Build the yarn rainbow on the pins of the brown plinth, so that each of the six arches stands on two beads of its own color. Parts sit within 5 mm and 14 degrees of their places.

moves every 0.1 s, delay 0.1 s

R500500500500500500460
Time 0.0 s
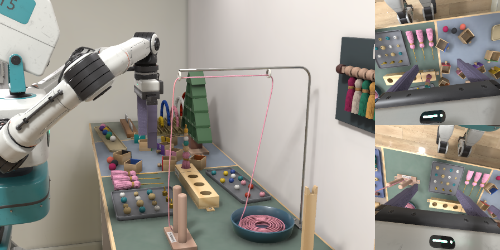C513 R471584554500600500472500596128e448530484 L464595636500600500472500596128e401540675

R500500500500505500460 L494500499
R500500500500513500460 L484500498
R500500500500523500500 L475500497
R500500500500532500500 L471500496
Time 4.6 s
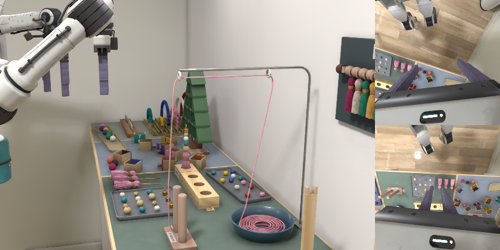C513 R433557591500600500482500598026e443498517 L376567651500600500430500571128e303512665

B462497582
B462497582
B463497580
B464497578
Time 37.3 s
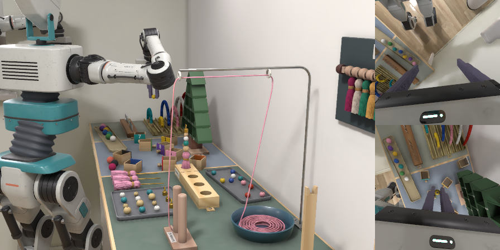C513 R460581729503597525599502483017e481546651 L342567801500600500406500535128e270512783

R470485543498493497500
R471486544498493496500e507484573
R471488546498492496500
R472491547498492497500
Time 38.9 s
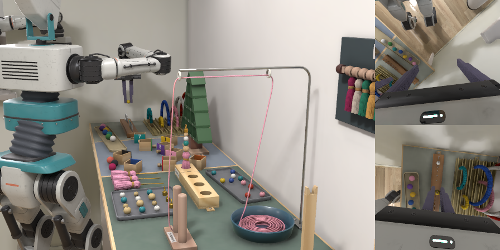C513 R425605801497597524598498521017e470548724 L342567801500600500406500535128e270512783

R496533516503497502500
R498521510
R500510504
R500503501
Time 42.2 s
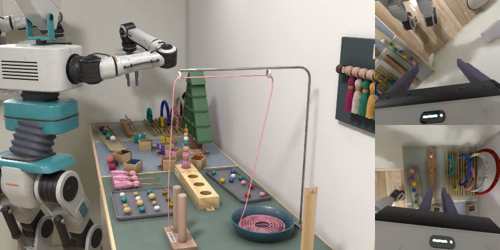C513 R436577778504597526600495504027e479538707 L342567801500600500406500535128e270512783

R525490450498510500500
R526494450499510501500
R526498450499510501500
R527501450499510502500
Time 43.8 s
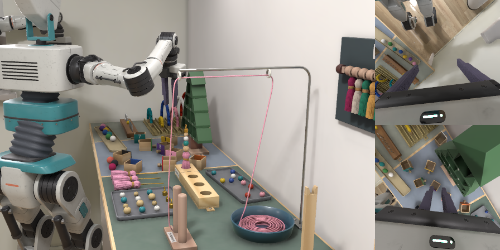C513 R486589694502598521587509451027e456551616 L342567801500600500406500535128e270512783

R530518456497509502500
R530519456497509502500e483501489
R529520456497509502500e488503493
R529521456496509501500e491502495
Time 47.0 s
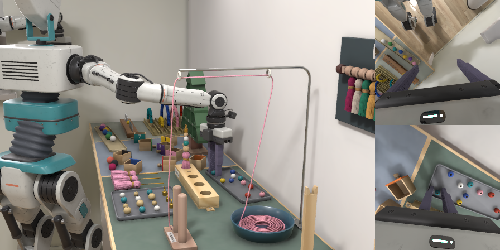C513 R524637631500600500557500418027e452557614 L342567801500600500406500535128e270512783

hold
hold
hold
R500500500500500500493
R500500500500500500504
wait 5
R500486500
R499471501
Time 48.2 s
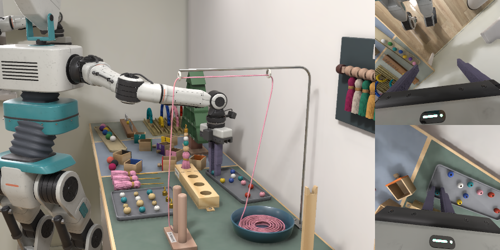C513 R524636631500600500557500418017e452556613 L342567801500600500406500535128e270512783

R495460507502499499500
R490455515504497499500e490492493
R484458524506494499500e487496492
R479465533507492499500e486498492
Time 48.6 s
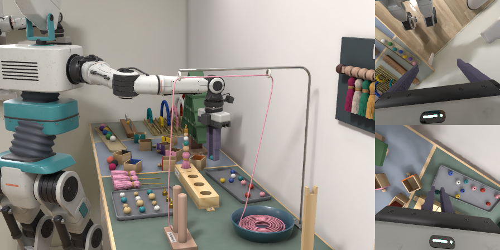C513 R522620634501600503558501419018e449552611 L342567801500600500406500535128e270512783

R474473539508491500500e487502493
R471479542509490500500e488505494
R470483544508489500500e492506496
R469486546507489500500e495507498
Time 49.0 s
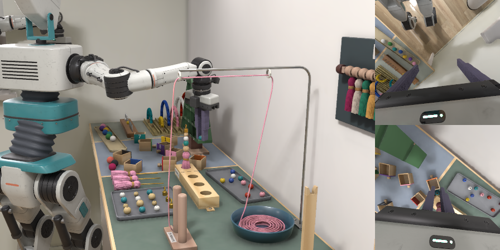C513 R511608650502599514569508428017e443552608 L342567801500600500406500535128e270512783

R469489546507489500500
R469490545506488500500
R468491545505488500500
R468490546505489501500e510503505
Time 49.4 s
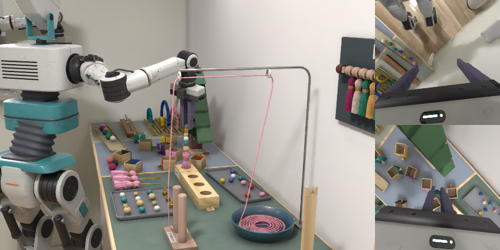C513 R498602670500597523580513442017e442554607 L342567801500600500406500535128e270512783

R468490545504489501500e514504507
R469490544503488500500e518502510
R469489543502488499500e521498512
R468488543501489499500e526495516
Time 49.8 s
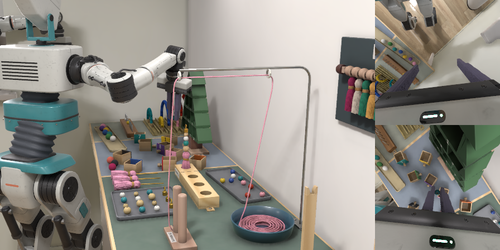C513 R482597692496596528590515459017e450554612 L342567801500600500406500535128e270512783

R468487542500489500500e532495522
R469486541500488499500e535494529
R470486541500488499500
R470484541499489498500
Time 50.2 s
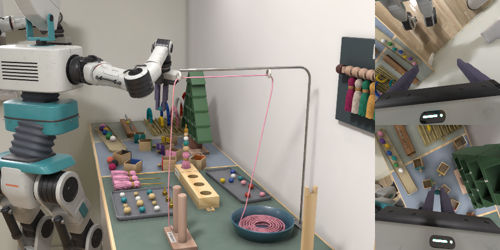C513 R468591710494596526596513476017e466551625 L342567801500600500406500535128e270512783

R469484540498489498500
R470483540498489497500
R471482540497489497500
R471482540497490497500
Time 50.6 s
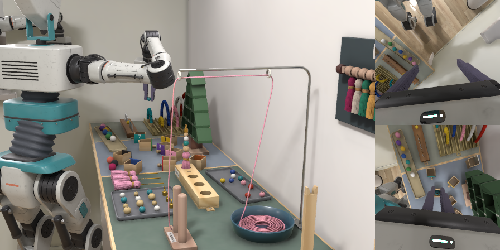C513 R455584728494597521599508491017e482546651 L342567801500600500406500535128e270512783

R472483541496490496500
R473484542496490495500e506484579
R473488544496490495500e498483573
R474493544496491496500e489480567
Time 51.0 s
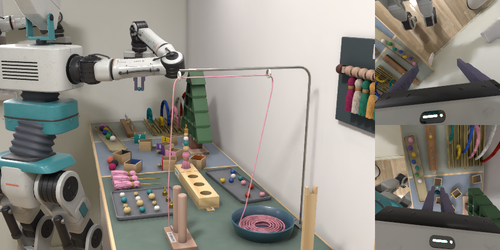C513 R444577744496599515600503504017e486542678 L342567801500600500406500535128e270512783

R477504545495492496500e486485558
R481514545496493497500e483487549
R484526541497495498500e484492538
R488535537498496499500e487503530
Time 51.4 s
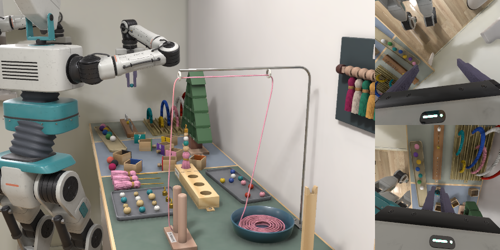C513 R434580765501600505598498517017e478534709 L342567801500600500406500535128e270512783

R492542533499496500500
R494545529499497501500
R495548525499498501500
R496549523499498501500
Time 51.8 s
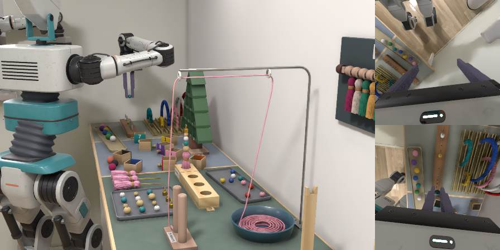C513 R430598779501600502598498522017e473541720 L342567801500600500406500535128e270512783

R497548520
R497544517500499501500
R498533512500499501500
R499521508500499501500
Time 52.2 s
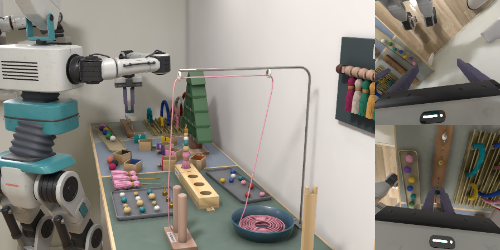C513 R428615787501600500597499524017e470548725 L342567801500600500406500535128e270512783

R500510504
hold
hold
hold
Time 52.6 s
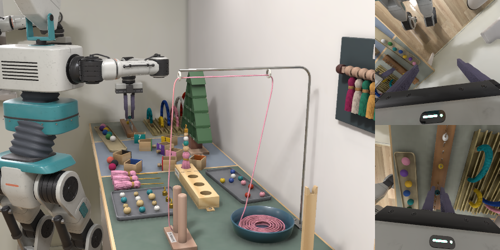C513 R428621789500600500597500525017e469551726 L342567801500600500406500535128e270512783

hold
R500504500
R500508500
R500510500
R499510500
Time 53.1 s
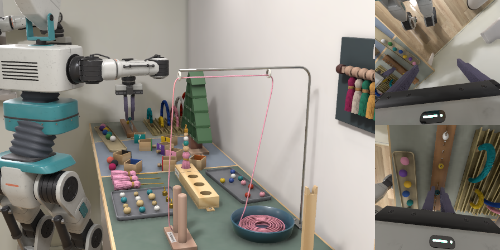C513 R428624789500600500597500525017e469552726 L342567801500600500406500535128e270512783

R499514500
R500517500
R500516500
R500512500500500500510
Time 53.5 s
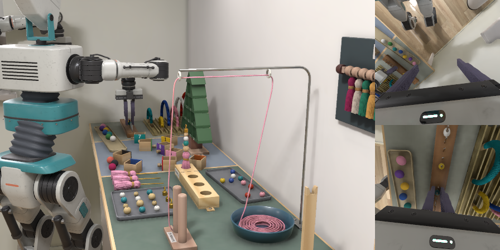C513 R428630789500600500597500525017e468554726 L342567801500600500406500535128e270512783

R500507500
hold
hold
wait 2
R500486500
